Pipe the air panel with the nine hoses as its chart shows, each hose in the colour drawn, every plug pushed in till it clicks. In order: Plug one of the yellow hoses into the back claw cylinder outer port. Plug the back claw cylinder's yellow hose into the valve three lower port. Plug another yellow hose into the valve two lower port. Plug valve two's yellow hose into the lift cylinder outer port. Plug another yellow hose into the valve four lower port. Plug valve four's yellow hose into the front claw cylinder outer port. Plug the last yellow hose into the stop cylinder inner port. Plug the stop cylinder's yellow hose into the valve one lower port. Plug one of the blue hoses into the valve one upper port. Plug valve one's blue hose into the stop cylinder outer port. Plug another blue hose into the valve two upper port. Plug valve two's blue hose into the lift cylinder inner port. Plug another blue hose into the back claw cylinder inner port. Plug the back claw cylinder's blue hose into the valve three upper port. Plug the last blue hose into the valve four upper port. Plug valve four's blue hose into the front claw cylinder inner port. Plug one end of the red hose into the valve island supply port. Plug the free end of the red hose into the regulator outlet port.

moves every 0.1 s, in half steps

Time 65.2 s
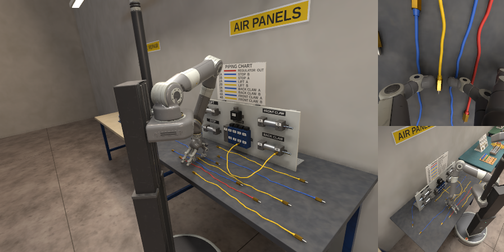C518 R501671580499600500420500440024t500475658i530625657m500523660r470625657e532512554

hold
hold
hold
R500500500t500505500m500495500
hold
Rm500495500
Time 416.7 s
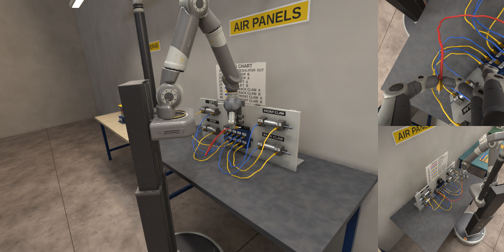C518 R554596528500600498527502596006t500483658i530599675m500512660r470599675e510446493

R506476621501438504500
R506476621502440501500
R506476621502442501500
R504476622501446502500
R506478621502450501500
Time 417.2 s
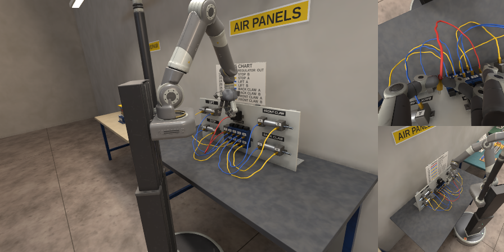C518 R555589562498600497470502595006t500483658i530599675m500512660r470599675e520452502

R506484621502454501500
R507508604501462502500
R508536585502470501500
R507556552502482501500
R506560519502494499500
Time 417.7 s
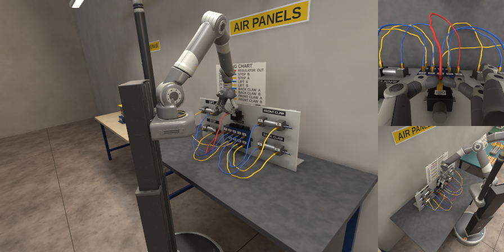C518 R558595588497600497441500580006t500483658i530599675m500512660r470599675e533464516

R504554501
R502542499
R502526499
hold
hold
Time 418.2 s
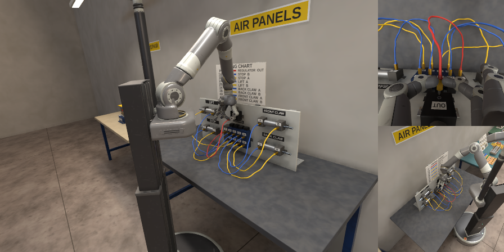C518 R558604588497600498441500580006t500483658i530599675m500512660r470599675e537469520

hold
hold
R503500503501500498500
R507500504501498498500
R507500504
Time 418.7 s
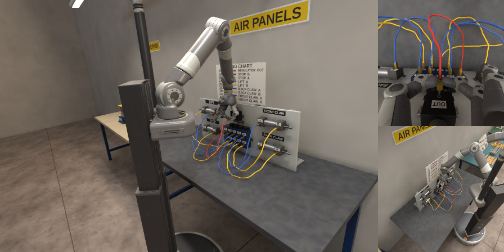C518 R559604589499600499440500580006t500483658i530599675m500512660r470599675e537469520

R507500504
R508500506
R506500505
R503500503
hold
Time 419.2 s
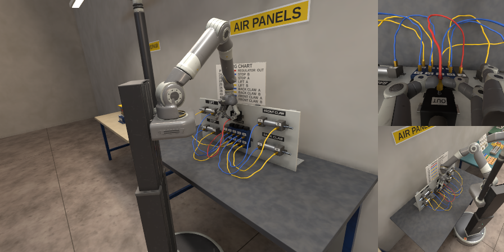C518 R561604590498600498440500580006t500483658i530599675m500512660r470599675e537470521

hold
Rt500518486i500500499m500474483r500501499
hold
Ri500499500r500500499
Rt500518487i500496502r500498501
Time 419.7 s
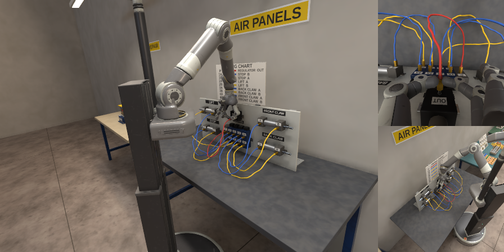C518 R561604590499600499440500580006t500483658i530598675m500512661r470598675e537470521

Ri500496502r500497501
Rr500496502
hold
hold
R498500501
hold
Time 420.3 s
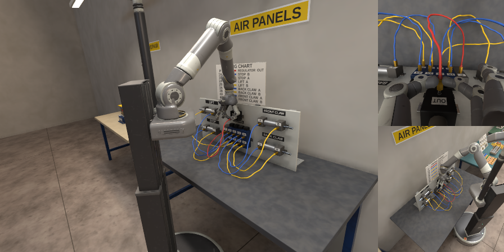C518 R561604590499600499440500580006t500483658i530595676m500512661r470594677e537470521

hold
hold
R501500502
R503500503
R506500505
R508498506
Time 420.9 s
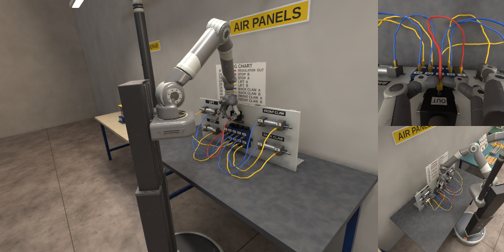C518 R561605590498600498440500580006t500483658i530595676m500512661r470594677e538471521

R509498508
R511498509
R511498509
hold
hold
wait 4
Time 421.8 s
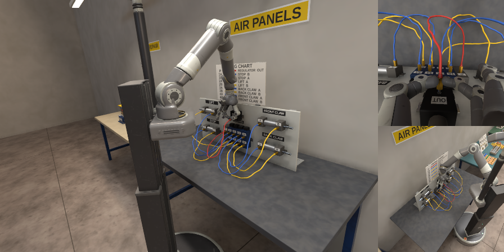C518 R561605591498600498440500580006t500483658i530595676m500512661r470594677e538471521

R510494507
hold
R510494505
hold
R508496506
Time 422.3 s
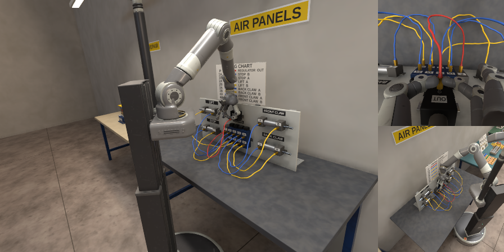C518 R562604591498600498440500580006t500483658i530595676m500512661r470594677e538471521

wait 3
R510496505501500498500m500474481
R508498506503500497500
R509500508
R510500507
hold
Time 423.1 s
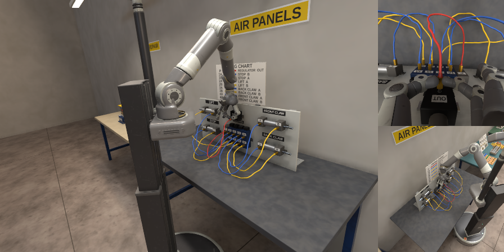C518 R562604591499600499440500580006t500483658i530595676m500512661r470594677e538471521

R511498509
R511498509
R510500507
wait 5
R510500507
R511500509
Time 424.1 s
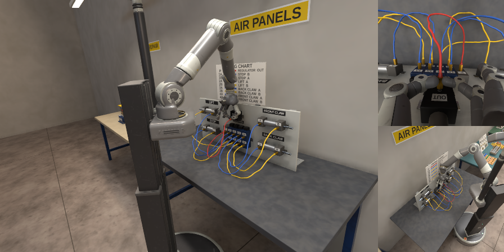C518 R562604591499600499440500580006t500483658i530595676m500512661r470594677e538471521

hold
R513500509
Rt500517488m500473480
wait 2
R506500507t500509494m500485491
R503500503t500501500m500499500
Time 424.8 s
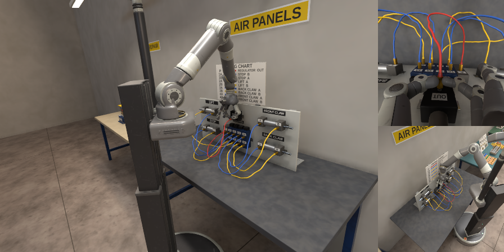C518 R563604592499600499440500580006t500483658i530595676m500512661r470594677e538471521

R501500502t500498500m500501500
R498502499t500497500m500503500
R489504491t500496500m500505500
R481508485t500496500m500505500
R476508482t500498500i500507497m500504500r500507497
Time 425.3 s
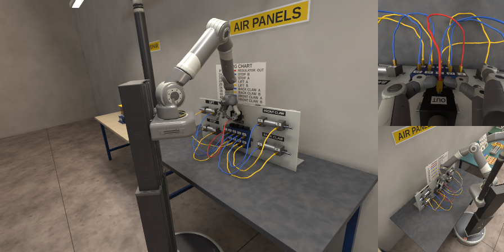C518 R561605590499600500440500580013t500479658i530595676m500516661r470594677e537470521

R479508483501500498500t500500499i500517491m500502499r500517491
R488506489t500501500i500518489r500521487
R496502495500500500500i500515490r500519487
Rt500501500i500512491r500513490
R500500500t500501500i500511491r500509493
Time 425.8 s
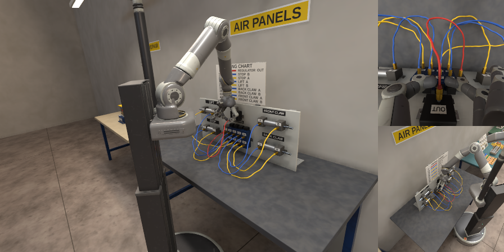C518 R558606588500600500440500580015t500479658i530617664m500518660r470619662e536469520

Rr500505495
Ri500505496r500503497
Rt500501500m500499500r500501499
Rt500505500m500495500
hold
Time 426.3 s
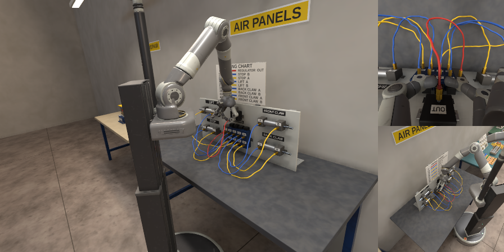C518 R558606588500600500440500580012t500481658i530625657m500517660r470622660e536469520

Rt500505500m500495500
Rt500504500m500495500
Rt500504500m500495500
Rt500504500m500495500
Rt500505500m500495500
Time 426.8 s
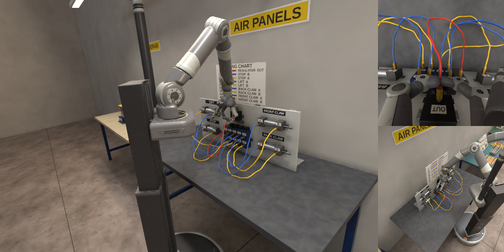C518 R558606588500600500440500580000t500486659i530625657m500510661r470623659e536469520

Rt500502499m500494499
Rm500498499
Rt500508494i500498502m500487491r500499500
Rt500515490i500494505m500478484r500496503
Rt500519487i500491508m500472478r500493506
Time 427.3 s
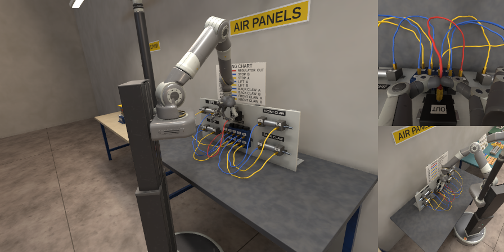C518 R558606588500600500440500580000t500488658i530621660m500508661r470617664e536469520

Rt500518488i500492507r500494505
Rt500517489i500492506r500495504
R502500501i500492506r500495503
R506500505r500496503
R509500508i500498501r500498501
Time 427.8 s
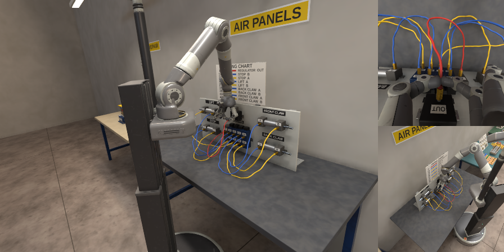C518 R558606588500600500440500580000t500489658i530609670m500508661r470607671e536469520

R511498509
R514498511m500472479
R518500511i500497502r500503498
R520500513i500495503
R521498515
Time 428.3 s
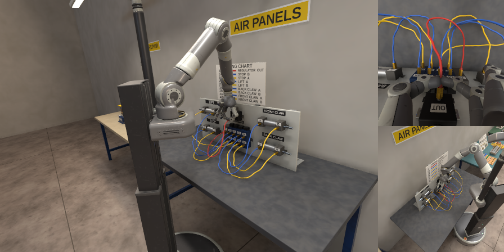C518 R559606589500600500440500580000t500489658i530604672m500508661r470604673e537470521

R523498516i500498501
R524498518i500498501
R526498517i500498501
hold
Ri500498501
hold
Ri500498501
R526496517
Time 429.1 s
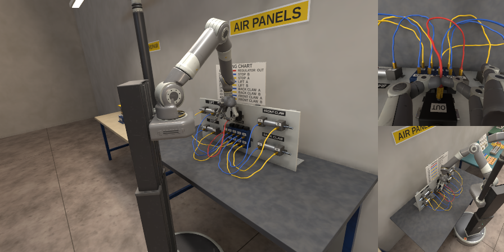C518 R559606589500600500440500580000t500489658i530601674m500509661r470605672e537470521

R526494519
Ri500499500
R525498522
Ri500498500
R526500519i500497501
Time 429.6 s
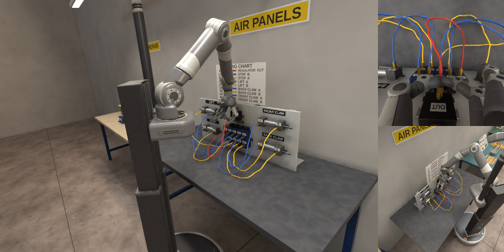C518 R559606589500600499440500580000t500489658i530598675m500508661r470605672e537471521

R525502520i500496502
R526502519
R528500517
Ri500499500
R528498517
R528496517
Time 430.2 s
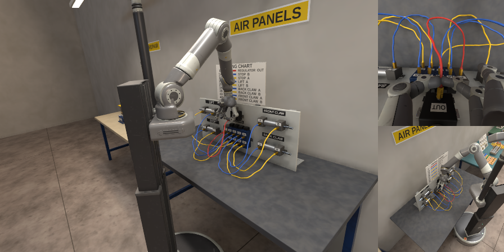C518 R559606589500600500440500580000t500489658i530594676m500509661r470605672e537470521

hold
R526494519
R526496519
hold
R526500517
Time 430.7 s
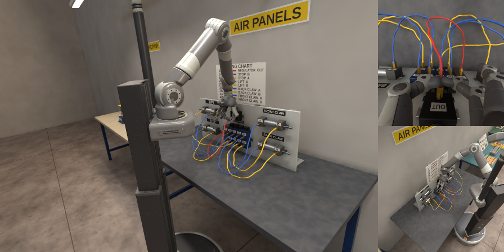C518 R559606589500600500440500580000t500489658i530594676m500509661r470605672e537470521

hold
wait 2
R526496519
R525492520
R525494522
R523498522
